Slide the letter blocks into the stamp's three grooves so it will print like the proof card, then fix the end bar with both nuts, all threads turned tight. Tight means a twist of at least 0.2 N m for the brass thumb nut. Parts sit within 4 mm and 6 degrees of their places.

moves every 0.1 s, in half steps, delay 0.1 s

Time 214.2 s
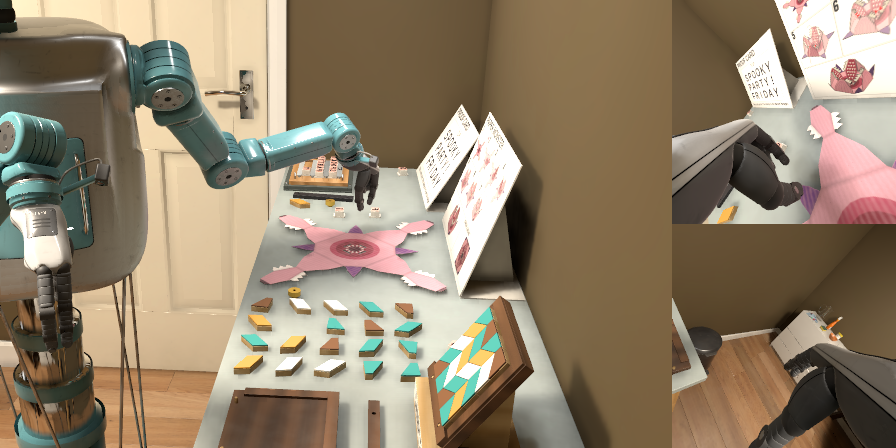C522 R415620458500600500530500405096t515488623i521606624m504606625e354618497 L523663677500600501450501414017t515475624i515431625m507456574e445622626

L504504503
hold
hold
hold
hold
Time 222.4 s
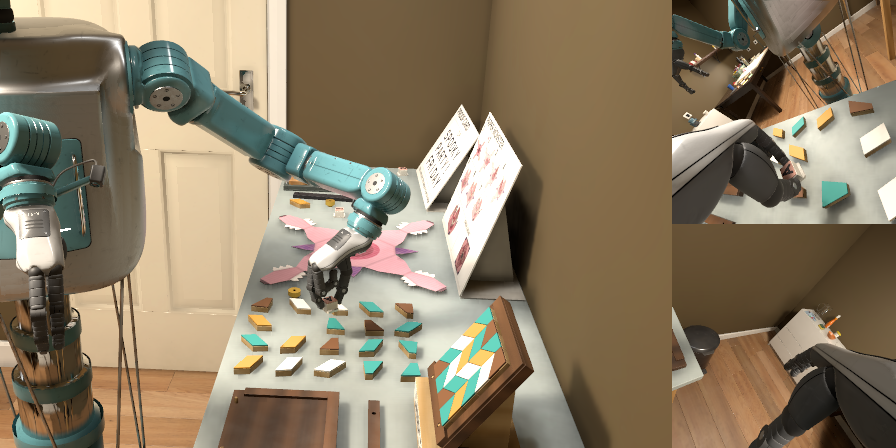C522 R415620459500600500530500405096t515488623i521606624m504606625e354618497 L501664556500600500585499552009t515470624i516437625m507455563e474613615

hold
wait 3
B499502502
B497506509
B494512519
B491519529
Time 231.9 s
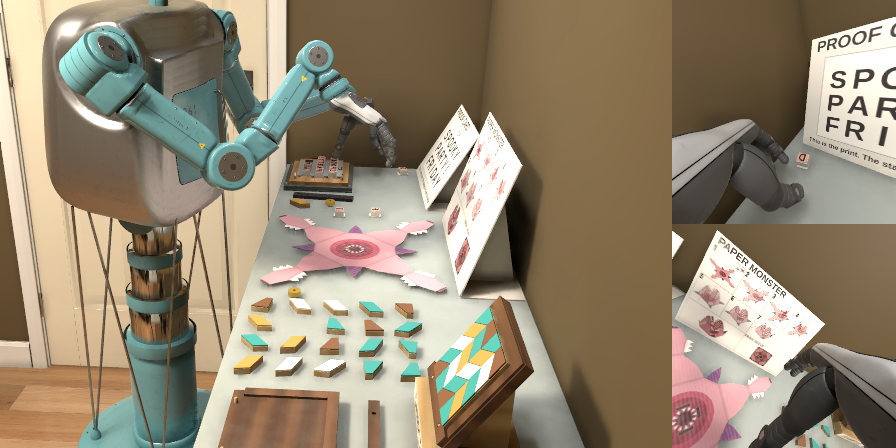C522 R517620633500600500595500470096t515488623i521606624m504606625e451618605 L544664792538591482459499409020t515477624i515428625m506456574e453632746

L545534508501416488500
L532542501502430492500
L520538499503454494500
L508526498504476498500
L502514499502488499500
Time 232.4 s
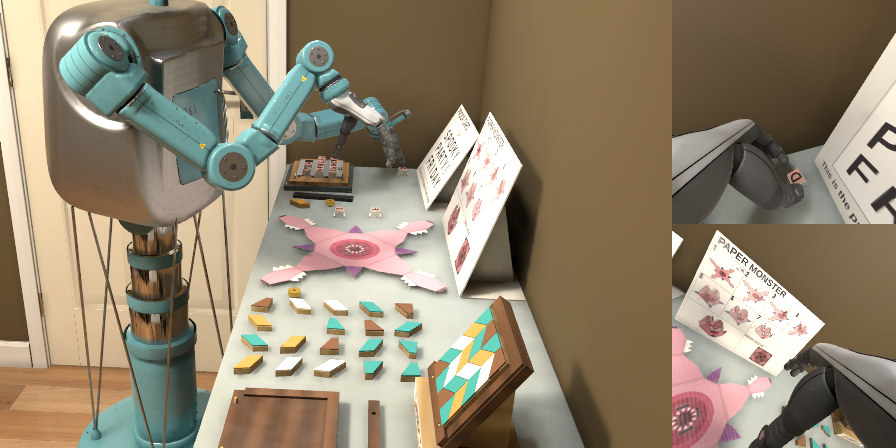C522 R518620633500600500595500470096t515488623i521606624m504606625e451618605 L554672795549587507516499401020t515477624i515428625m506456574e469630732

L502506499
hold
hold
hold
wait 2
L504512507
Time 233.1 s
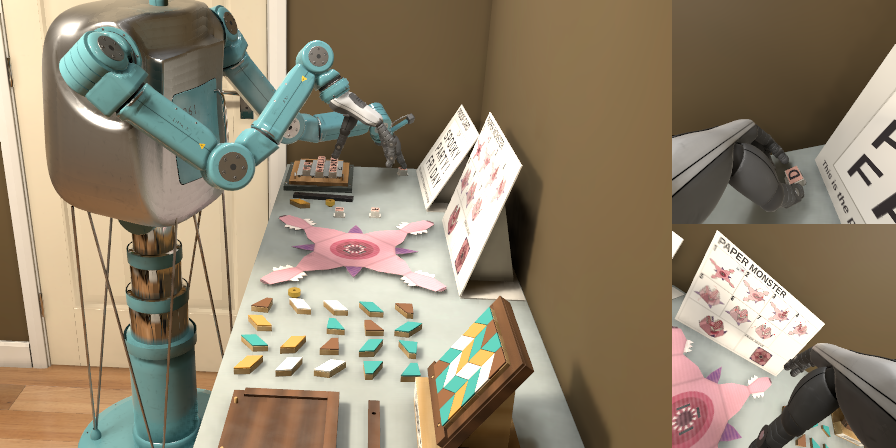C522 R518620633500600500595500470096t515488623i521606624m504606625e451618605 L554674795549587509520499402020t515477624i515428625m506456574e470629732

L508524514503500501500t500498500i500501500
L506528511t500492500i500507500
L502524504500500500500t500490500i500510500
L500516500t500499500i500501500
L500506500t501495499i501505499m500500499
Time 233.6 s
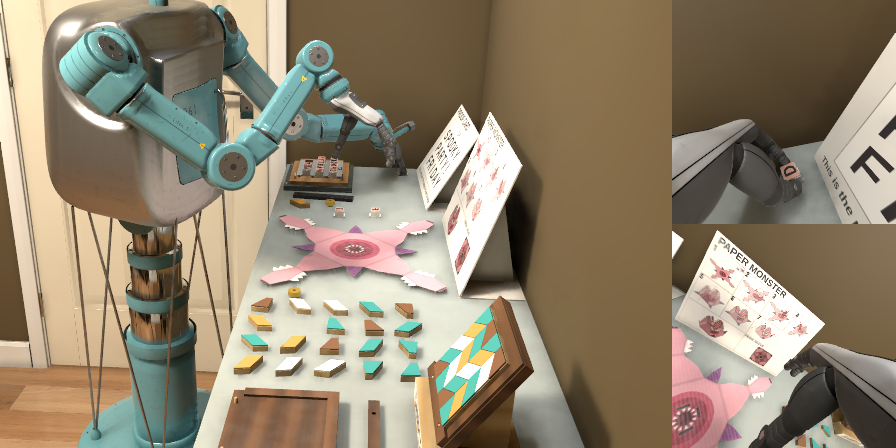C522 R517620633500600500595500470096t515488623i521606624m504606625e451618605 L555679797549587510520500402011t515471624i515434625m506456574e472627734

Lt501490497i501510497m500500497
Lt501485496i501514496
Li502513496m500500497
Lt501486496i502513496m500500497
Lm500500497
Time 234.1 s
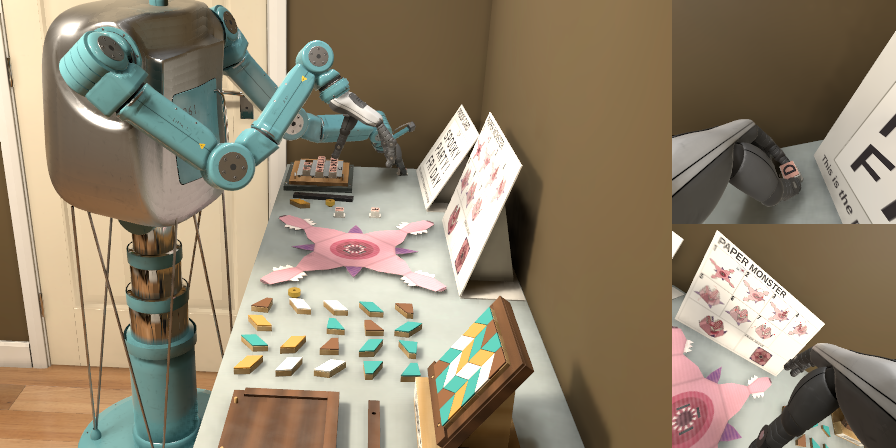C522 R518620633500600500595500470096t515488623i521606624m504606625e451618605 L555680796549587510520500402008t515469624i516436625m507456570e472627734

Lm500500497
L500498500m500500497
L500486500
L500470500m500500497
L497448499500502500500
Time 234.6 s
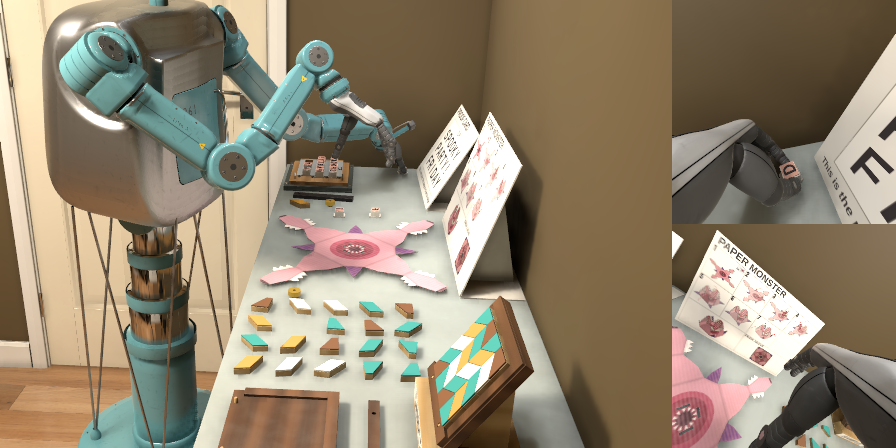C522 R518620633500600500595500470096t515488623i521606624m504606625e451618605 L555677797549587510520500402008t515469624i515436625m507456566e472628733

L488432495500504500500
L463436481500506500500m500499498
L432454466500506500500
L413476456500508500500e410550476
L405492454500508500500e398546480
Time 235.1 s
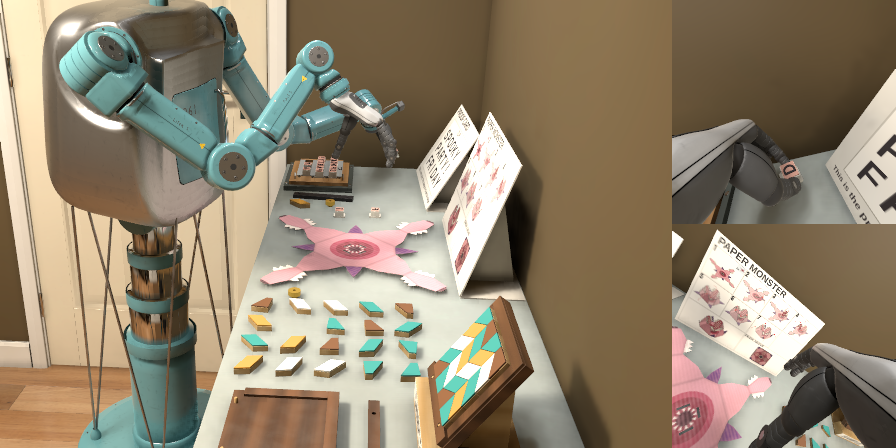C522 R518620633500600500595500470096t515488623i521606624m504606625e451618605 L542663790550586508515500401009t515469624i515436625m507455563e458636729

L402500453500508500500e385534498
L402502453500508500500e373520521
L401502451500510500500e366502538
L401504451498510501500e364486543
L403502450498510501500e371474542
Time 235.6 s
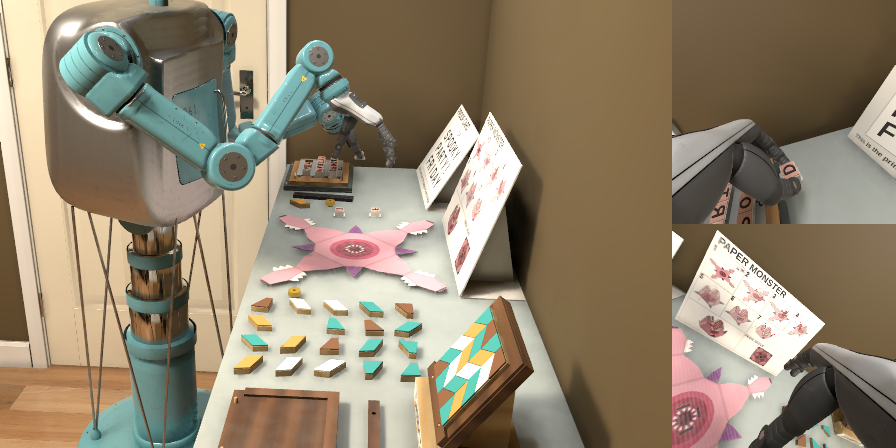C522 R518620633500600500595500470096t515488623i521606624m504606625e451618605 L514663776550586504506501400009t515469624i515436625m507455563e425640734

L403502450498508501500e375464533
L401504451498508501500e378450534
L402504453498508501500e383434540
L407514454498510501500e394430530
L418524458498508501500e412430522
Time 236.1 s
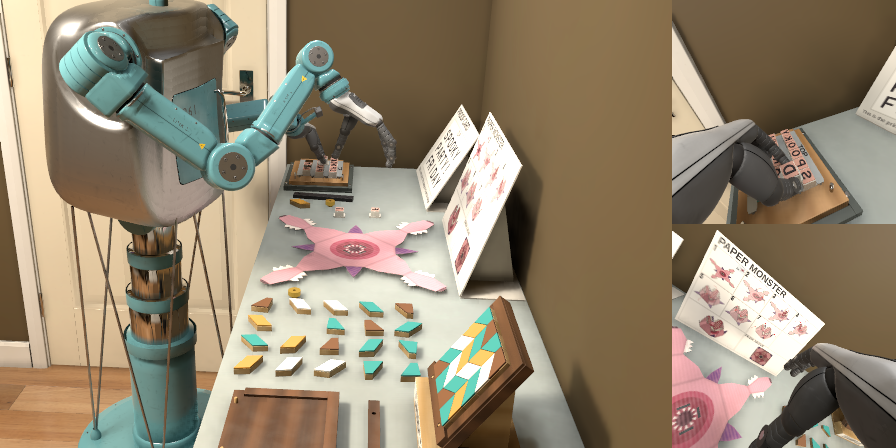C522 R517620633500600500595500470096t515488623i521606624m504606625e451618605 L491664765550587500499501400009t515469624i515436625m507455563e393627742

L444532471498506501500e445452511
L472532486e474472512
L488524495500502500500e493488508
L497512499
hold
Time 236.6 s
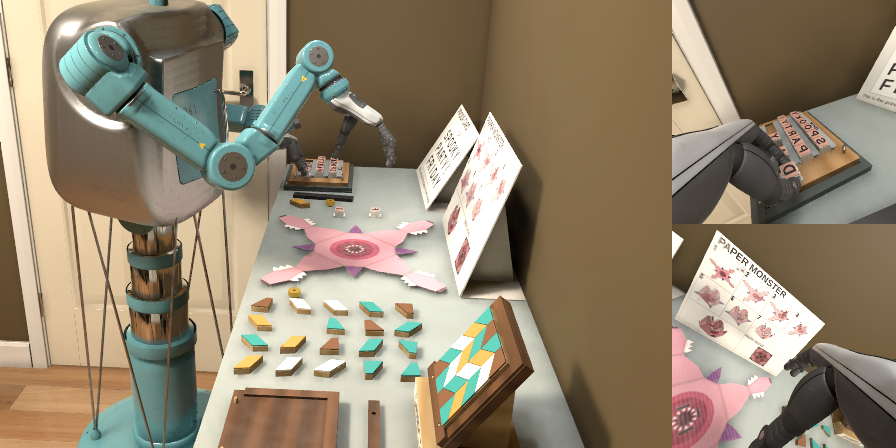C522 R518620633500600500595500470096t515488623i521606624m504606625e451618605 L483670760550587498496501400009t515469624i515436625m507455563e386619744

L500500500
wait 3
L499506503
L501512506
L501514506
L500514504
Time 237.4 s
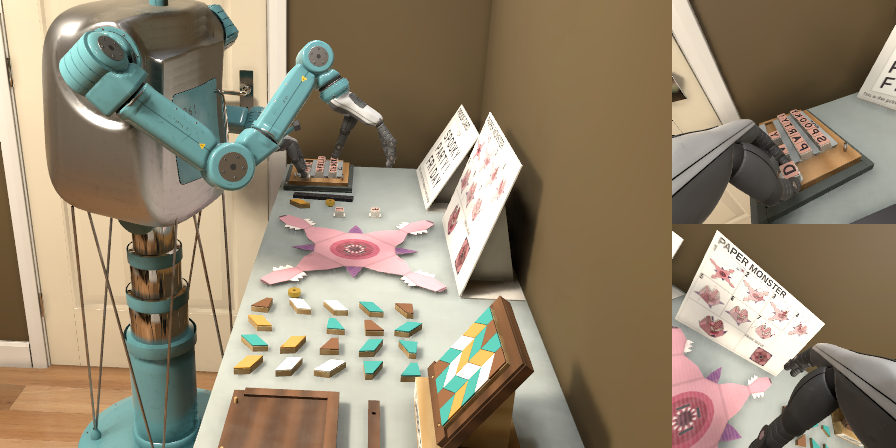C522 R518620633500600500595500470096t515488623i521606624m504606625e451618605 L483672761550587498496500400009t515469624i515436625m507455563e386620744

L500512504
L501508506
L500504513
L501504522t500490497i502510497
L502504533t500497499i501503499
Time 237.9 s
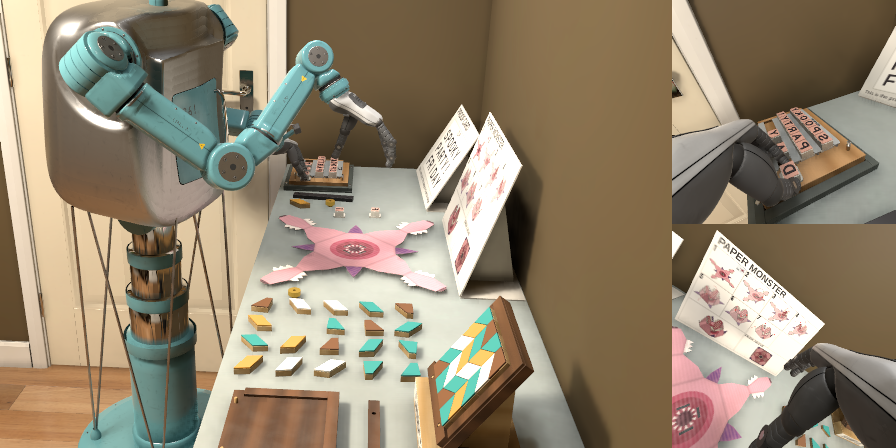C522 R517620633500600500595500470096t515488623i521606624m504606625e451618605 L483673763550587498496501400009t516469624i515436625m507455563e386619745

L502504542t500501500i500499500e504484528
L501502540t500501500i499498500
L501502536t500501500i500498500
L501500520t500502500i500498500
L499498507
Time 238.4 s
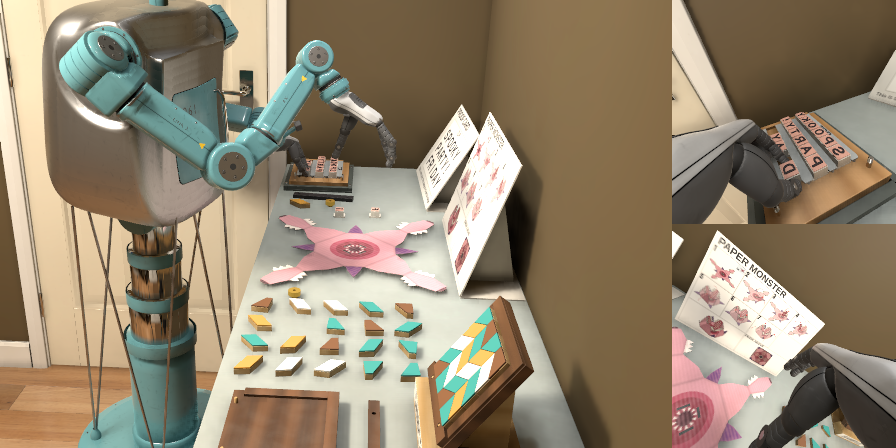C522 R518620633500600500595500470096t515488623i521606624m504606625e450618605 L484674773550587498496500400012t515472624i515433625m507455563e387616750

Lt500501500
Lt500502500m500501503
L500496500m500501507
L500478500i500499500
L500460500500502500500t500502501m500500506
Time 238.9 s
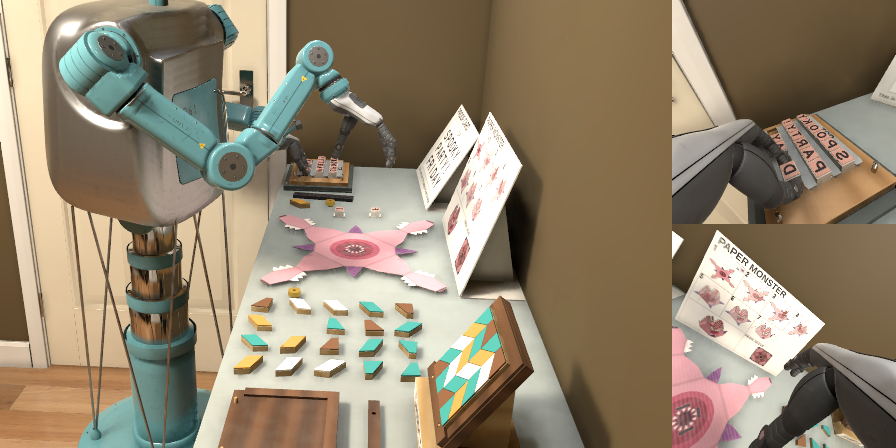C522 R518620633500600500595500470096t515488623i521606624m504606625e450618605 L484673773550587498496500400015t515474624i515432625m507456567e387616750

L500454500i500499501m500501503
L500458500m500501503e496480518
L500474500m499500502
Lm499500502
Lm500499502
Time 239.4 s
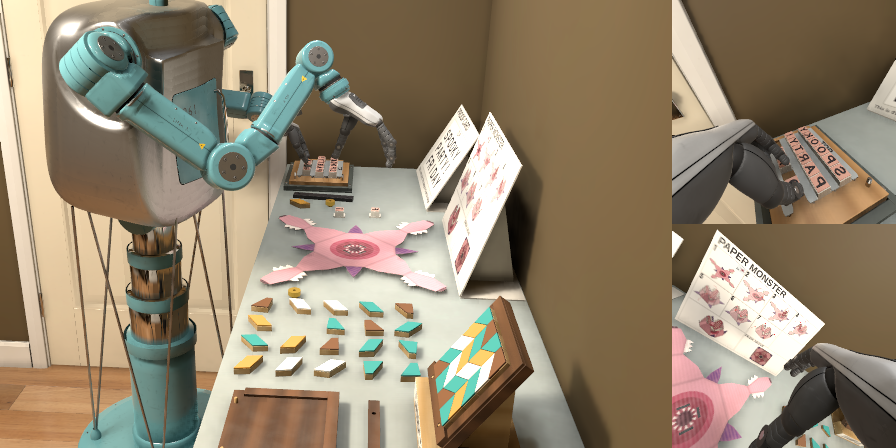C522 R518620633500600500595500470096t515488623i521606624m504606625e451618605 L483664773550587498495500400017t515476625i515431626m506457573e386612753

hold
B500499499
B501492494
B501479485
B502465476
B502453467
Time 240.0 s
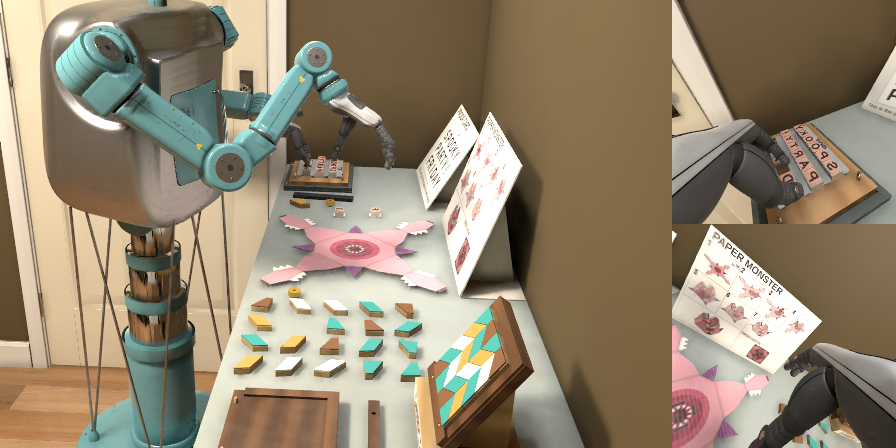C522 R515620624500600500594500467096t515488623i521606624m504606625e446618594 L486664765550587496492500400017t515476625i516431626m507456574e388612746

B502445461
B502442459
B502443460
B502448463
B501456469
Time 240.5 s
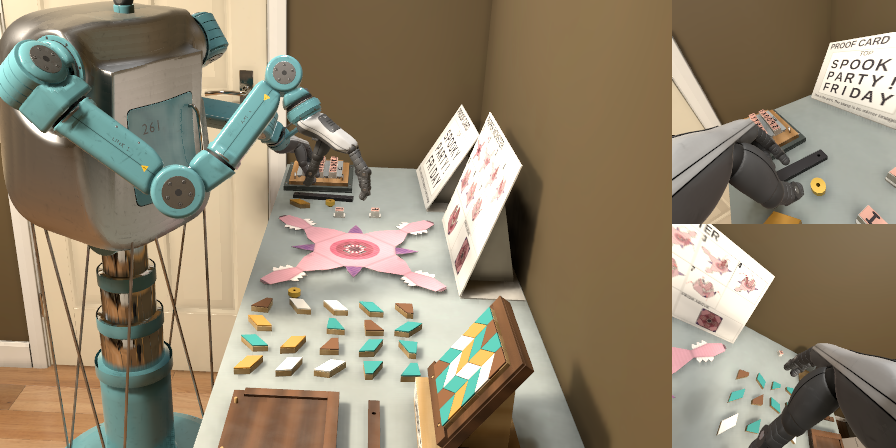C522 R500620577500600500588500453096t515488623i521606624m504606625e427618559 L491664721549587489477501403017t515476625i516431626m507456574e392612717

B501468477
B501483487
hold
hold
hold
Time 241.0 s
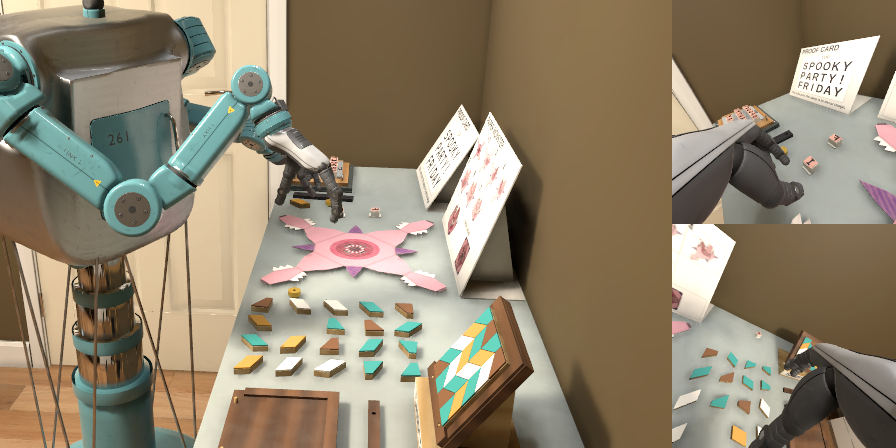C522 R492620560500600500585500448096t515488623i521606624m504606625e420618549 L492664705548587486471501404017t515476625i516431626m507456574e392612709

hold
hold
hold
hold
L507500501501498506500t500502500i500498500
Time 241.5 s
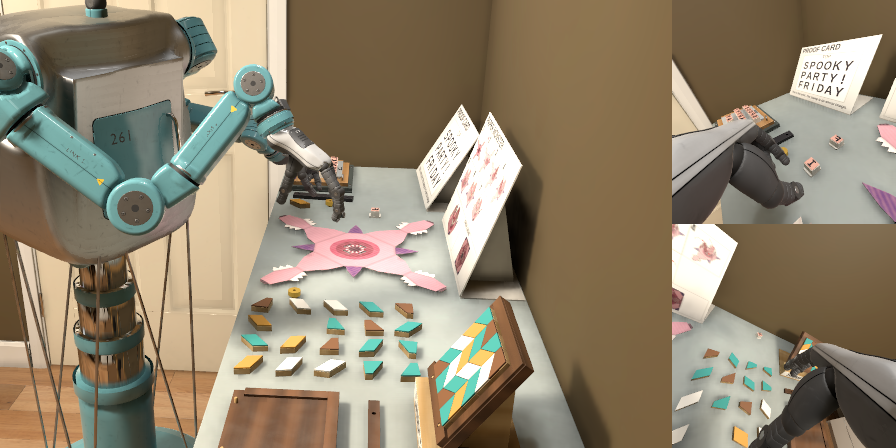C522 R492620561500600500585500448096t515488623i521606624m504606625e420618549 L492664705548587486471500404017t515476625i516431626m507456574e392612709

L517502502504494512500
L530504504506490520500
L537504505505488527500
L541504505505488531500
L541508505505488531500e606518511
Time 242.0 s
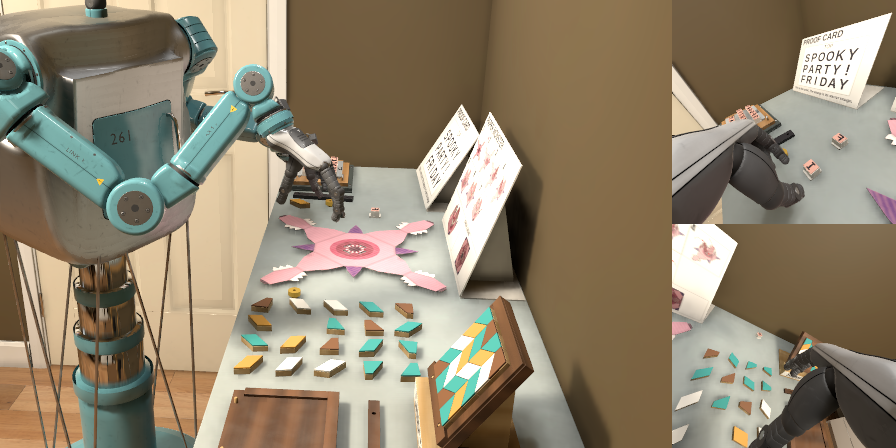C522 R492620561500600500585500448096t515488623i521606624m504606625e420618549 L498665706534594492479500402020t515478625i516429626m507456574e410618712

L540512506505486531500e603512506
L538516507505486531500
L532522505504488529500
L527526504504488528500
L517524502501492520500
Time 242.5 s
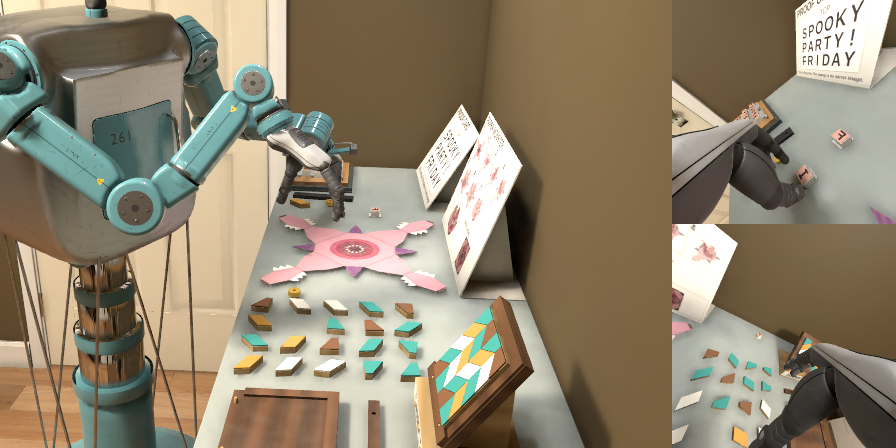C522 R492620561500600500585500448096t515488623i521606624m504606625e420618549 L506670708508600499490500400020t515478625i516429626m507456574e434621711

L510518501501496511500
L503512501500498504500
hold
L500502500
hold
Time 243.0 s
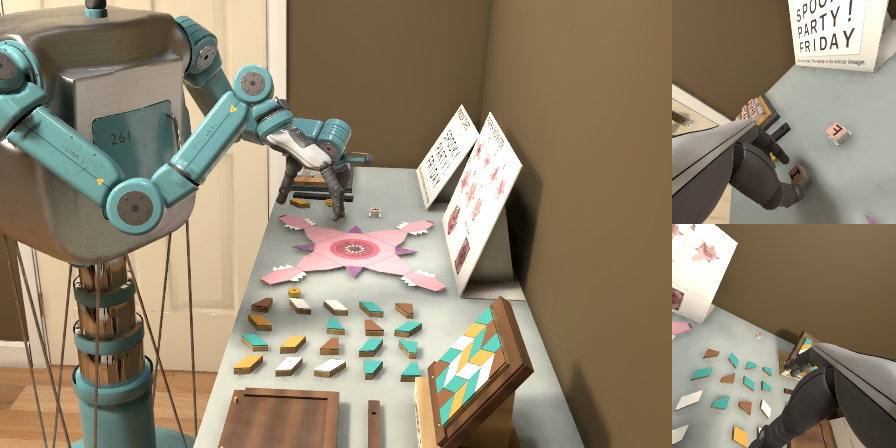C522 R492620561500600500585500448096t515488623i521606624m504606625e420618549 L508673708500600500494500400020t515478625i516429626m507456574e438622709

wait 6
L501500502
hold
hold
hold
L498514505
L499528510t500495500i499504500
